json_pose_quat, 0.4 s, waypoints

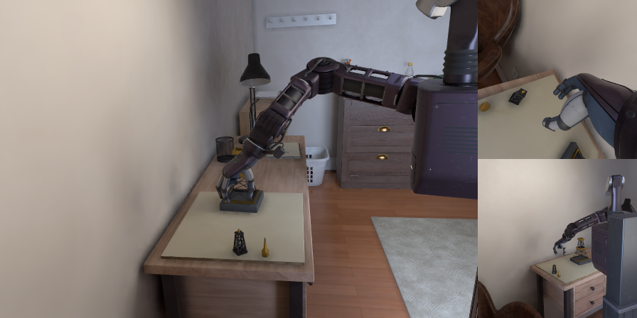R 537 89 137, 2 -5 -100, 78 63 -2, 47, tips 13 10 104, 20 69 105, 5 69 105, -8 34 55, -18 33 50. Base. Camera 176 865 529, 39 -86 -32, -92 -40 -5
{"arm": {"position": [0.537, 0.089, 0.137], "rotation": [0.020, 0.430, 0.902, -0.019], "gripper": 0.047, "thumb": [0.013, 0.010, 0.104], "index": [0.020, 0.069, 0.105], "middle": [0.005, 0.069, 0.105], "ring": [-0.008, 0.034, 0.055], "little": [-0.018, 0.033, 0.050]}, "base": [0.000, 0.000, 0.000]}

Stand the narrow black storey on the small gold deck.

{"arm": {"position": [0.515, 0.143, 0.100], "rotation": [-0.002, 0.317, 0.948, 0.001], "thumb": [0.013, 0.009, 0.104], "middle": [0.005, 0.070, 0.105], "little": [-0.018, 0.032, 0.050]}}
